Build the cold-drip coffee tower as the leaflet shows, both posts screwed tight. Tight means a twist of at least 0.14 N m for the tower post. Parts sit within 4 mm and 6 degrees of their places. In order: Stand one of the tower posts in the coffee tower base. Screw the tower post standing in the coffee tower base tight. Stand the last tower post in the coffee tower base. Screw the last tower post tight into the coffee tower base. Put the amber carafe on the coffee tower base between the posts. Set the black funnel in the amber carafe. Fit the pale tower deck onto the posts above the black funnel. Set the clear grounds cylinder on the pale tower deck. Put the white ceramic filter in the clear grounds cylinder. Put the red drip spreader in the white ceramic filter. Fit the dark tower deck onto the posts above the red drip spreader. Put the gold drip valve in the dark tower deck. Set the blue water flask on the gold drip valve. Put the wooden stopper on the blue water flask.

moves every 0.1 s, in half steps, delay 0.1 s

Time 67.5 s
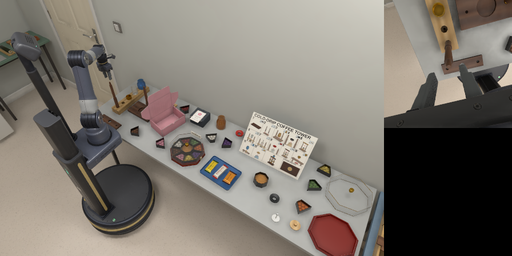C547 R332789647500600500582500442042e331697569

R500578498
R500576498
R502570498
R502552498
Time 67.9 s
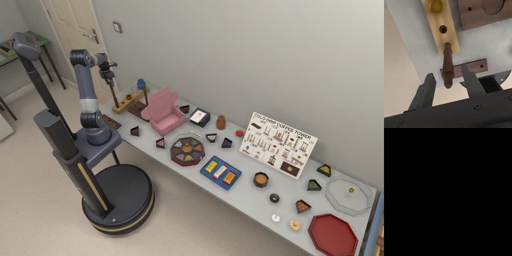C547 R332806646500600500582499442044e331700576

R500536498
R500516498
hold
hold
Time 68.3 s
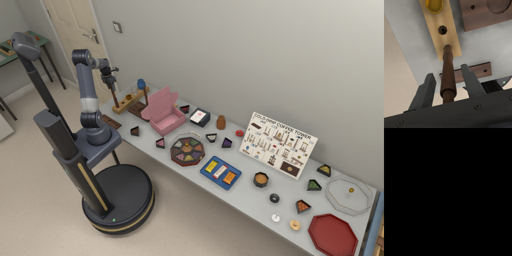C547 R332814646500600500582499442044e331703580

hold
R500498498500500500460
R500498498500500500460
R500500498500500500460
R502500498500500500466
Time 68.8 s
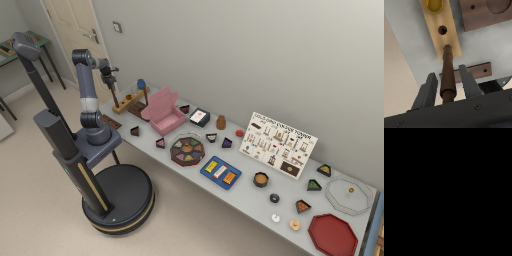C547 R332814646501600500582499442034e331703580

hold
hold
R500484498
R500460498
